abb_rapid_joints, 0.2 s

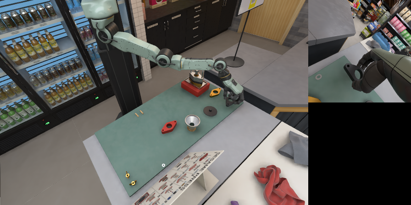R joints -56 62 32 -17 -61 23, 579 673 913, 4 -6 -100, 81 58 0, 49, tips 20 22 149, 31 91 150, 9 91 150, -13 51 68. Torso joints 594. Base. Camera 1157 55 1685, -68 12 -72, 27 96 -10
MoveAbsJ [-56.1,62.4,32.2,-17.2,-61.5,22.8], vmax, fine, tool0;
g_MoveTo 49.3;
Set_thumb [19.5,22.3,148.8];
Set_index [30.6,90.7,149.7];
Set_middle [8.7,90.8,149.5];
Set_ring [-13.3,50.8,68.1];
Set_torso [594.4];
Set_base [0.0,0.0,0.0];

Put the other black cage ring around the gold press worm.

MoveAbsJ [-56.1,62.2,31.8,-17.3,-60.9,23.0], vmax, fine, tool0;
g_MoveTo 34.3;
Set_thumb [23.2,62.0,136.6];
Set_index [28.5,69.2,144.8];
Set_middle [7.8,69.2,142.6];
Set_ring [-13.3,50.5,68.2];
Set_torso [619.0];
Set_base [0.1,0.0,0.0];
